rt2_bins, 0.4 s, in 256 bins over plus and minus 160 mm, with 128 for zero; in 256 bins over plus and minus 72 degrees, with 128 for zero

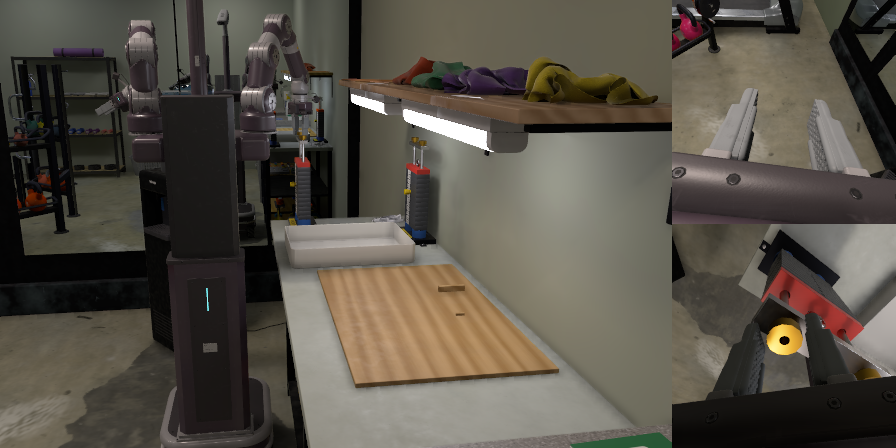R 400 -364 391, -1 1 -100, -70 -71 0, 38. L 460 422 477, 23 85 -48, 96 -27 -2, 46. Base. Camera -2050 -156 662, 96 -14 -26, -14 -99 0

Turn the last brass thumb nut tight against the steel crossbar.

0 128 128 128 128 128 129 151 128 128 128 128 128 128 129 128 128 128
